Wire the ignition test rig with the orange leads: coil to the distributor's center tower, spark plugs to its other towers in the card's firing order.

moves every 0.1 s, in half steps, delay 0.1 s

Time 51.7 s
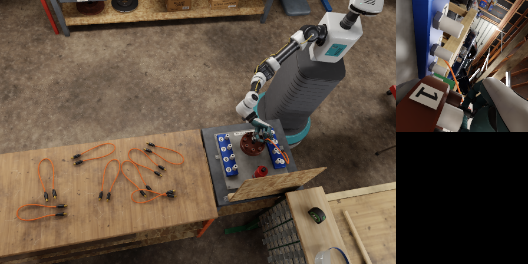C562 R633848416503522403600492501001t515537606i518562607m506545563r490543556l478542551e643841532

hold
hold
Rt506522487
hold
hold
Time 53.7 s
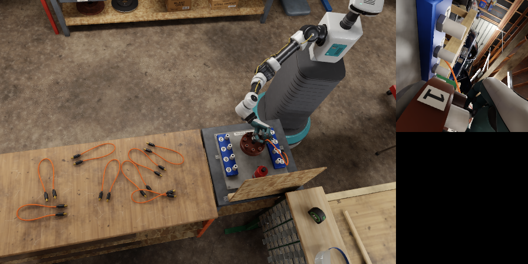C562 R632850416503525403600492501000t514539605i518563608m506545563r490543556l478542551e644841531

R505482504
hold
R506484505
hold
hold
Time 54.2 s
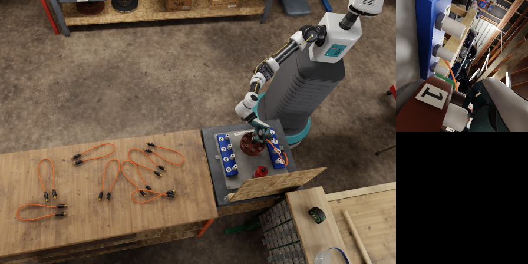C562 R632849416503523403600492502000t517538606i518562608m506545563r490543556l478542551e643841533

hold
R505490504500500500500t502515491i504480490
R503496502t499500500i500499500
R505496504t500498500i500502500
R505496504t500497500i500505500
R505498511t499491499i499509499m500499503r500499502l500499501
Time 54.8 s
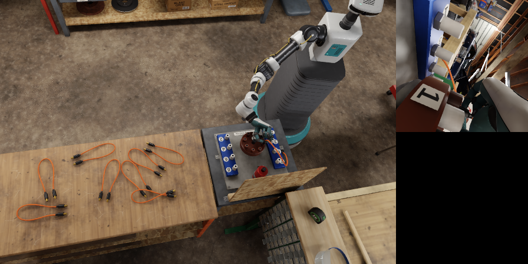C562 R633848417503522402600492502004t517535606i518563608m506545563r490543556l478542551e643841533

R503496522t500489500m500499507r500497503l501498505
R501490536i499502499m500499508r500499505l500499503
R499484546t501497501m500500506r500499503l501498505
R499480549t500501500i500498500m500500505r500500502l501499504
R501478543r500501504
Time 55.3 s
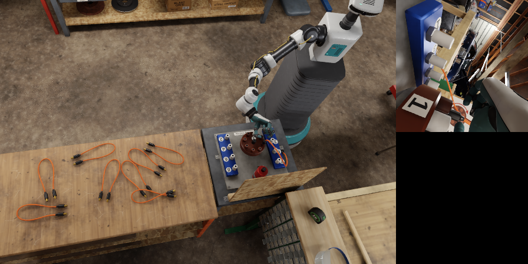C562 R633846425503523403600492501017t517524607i517569607m506543572r490541561l479539557e637842543

R503484527t500501500r500501504
Rm500500501r500500502l500500502
Rr500499501
Rr500499501
hold
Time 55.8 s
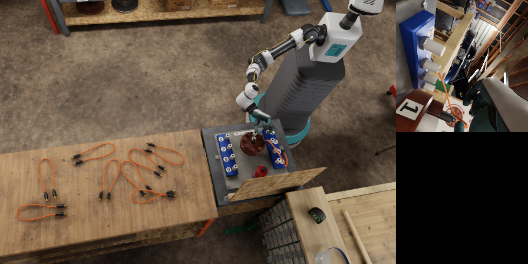C562 R633844428503523403600492502016t517525607i517569608m506543574r490541565l478539560e635840547

R511498508506502502500r500499501
R528504516516508502500
R543506519525512503500r500500501
R553508519529514504500
R554510514531518505500
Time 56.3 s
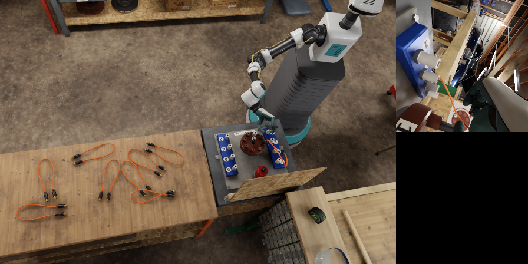C562 R638846431497535406600494495016t517525607i517569608m506543574r490540566l478539560e634841551

R555512513534520505500
R555512510535522506500
R554512507537524507500
R555514503537528507500
R554516500536532509500
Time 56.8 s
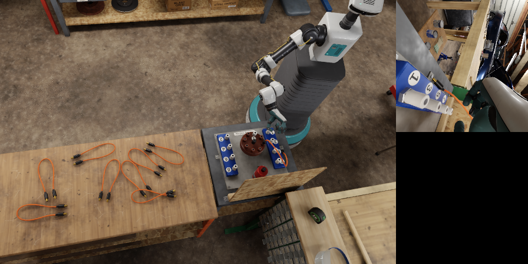C562 R652852434477563426596505473016t517525607i517569608m506543574r490540566l479539560e648855543

R552516496535532510500
R550516492533532512500
R548518488531532515500
R545520486527532517500
R545520483524534518500
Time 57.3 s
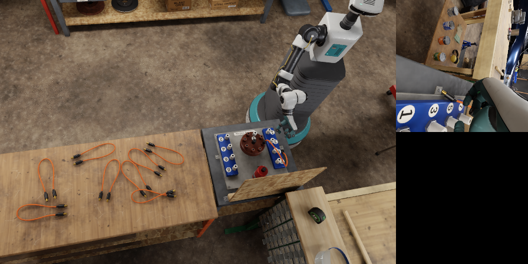C562 R663857433454576453585523453016t517525607i517569608m506543574r490540566l479539560e675862525

R543522479520534520500
R543524472517536525500
R542526466513538529500
R542528459505540534500
R540532452498540536500
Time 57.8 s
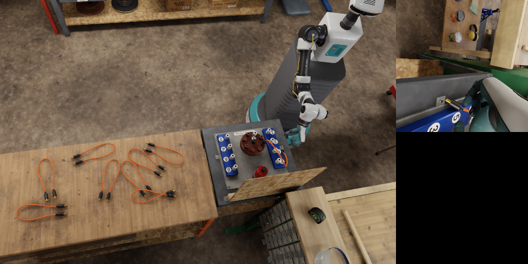C562 R673864427430569484560545434016t517525607i517569608m506543574r490540566l479539560e705857514

R533530452494534535500
R525524456490526530500
R515516469489516522500
R506506485
hold
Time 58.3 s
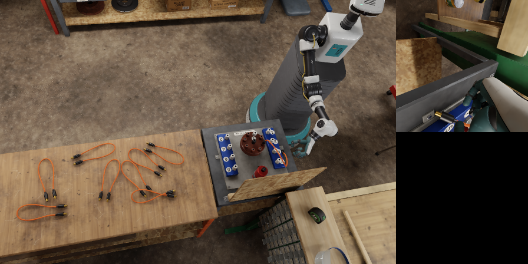C562 R679869417413550501529552420016t517525607i517569608m506543574r490540566l479539560e718850509

hold
hold
hold
R502498501
R496500502501498498500
R483504503501492491500
